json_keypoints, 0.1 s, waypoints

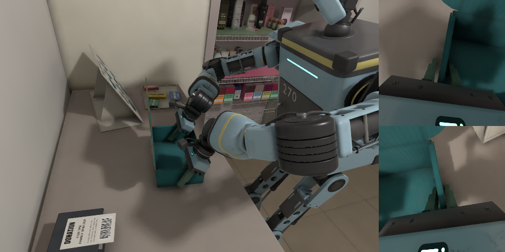R 532 -118 890, 53 -10 -84, 3 -99 13, 17. L 523 126 888, 51 10 -86, 2 -99 -11, 25. Base. Camera 619 628 1459, -18 -81 -56, -98 16 7
{"right": {"points": [468.5, -106.3, 990.4, 532.0, -99.5, 887.1, 533.0, -136.2, 892.0]}, "left": {"points": [462.3, 113.3, 990.6, 523.4, 103.2, 885.3, 522.7, 148.4, 890.4]}, "base": [0.0, 0.0, 0.000]}

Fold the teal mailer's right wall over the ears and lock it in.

{"right": {"points": [469.6, -102.4, 969.5, 533.4, -97.4, 865.3, 533.9, -144.3, 874.2]}, "left": {"points": [460.3, 113.9, 976.6, 524.3, 104.7, 873.1, 523.3, 149.7, 878.3]}, "base": [0.6, -0.2, 0.000]}
